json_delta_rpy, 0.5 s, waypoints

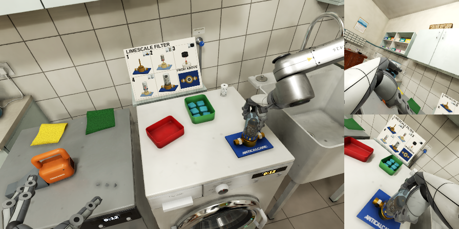R 569 40 131, 0 0 -100, 98 19 0, 53, tips 13 14 134, 25 82 136, 7 85 136, -11 77 131. L 258 571 338, 96 -7 -28, -18 -89 -41, 104, tips 9 10 133, 25 -112 135, 6 -113 135, -11 -113 131. Base. Camera 69 350 663, 75 -1 -66, -10 -99 -10

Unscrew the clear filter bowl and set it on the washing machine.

{"right": {"position": {"x": 0.2, "y": -1.0, "z": -0.1}, "rotation": {"roll": -0.1, "pitch": 0.1, "yaw": 0.2}, "grip": 0.62, "thumb": {"thumb_x": -1.1, "thumb_y": -4.6, "thumb_z": 0.0}, "index": {"index_x": 0.1, "index_y": 7.0, "index_z": 0.0}, "middle": {"middle_x": 0.0, "middle_y": 5.3, "middle_z": -0.2}, "ring": {"ring_x": 0.0, "ring_y": 12.2, "ring_z": 0.0}}, "left": {"position": {"x": -0.1, "y": -0.7, "z": 0.2}, "rotation": {"roll": 0.1, "pitch": -0.1, "yaw": 0.0}}, "base": {"forward": -0.1, "left": 0.0, "turn_left": 0.0}}
